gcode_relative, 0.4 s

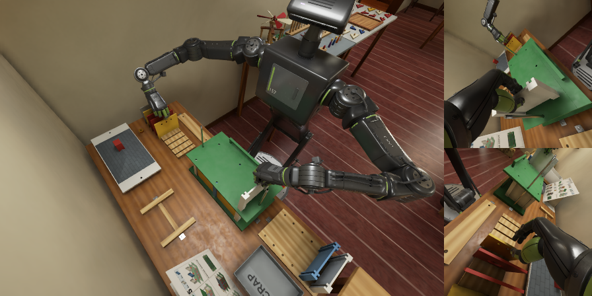R 434 -457 151, -1 1 -100, 7 100 1, 16, tips 15 31 125, 23 62 125, 6 63 125, -10 40 66, -21 39 60. L 414 176 265, 17 -5 -98, 3 100 -5, 1, tips 16 -38 124, 24 -54 125, 6 -55 125, -10 -43 56, -22 -42 51. Base. Camera 760 285 939, -42 -39 -82, -72 70 4

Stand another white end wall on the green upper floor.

T1 G91 G1 X0.0 Y0.0 Z0.0 A0.0 B0.0 C0.0 S16.7
T2 G91 G1 X0.5 Y-0.3 Z-5.1 A0.0 B0.0 C0.0 S0.0
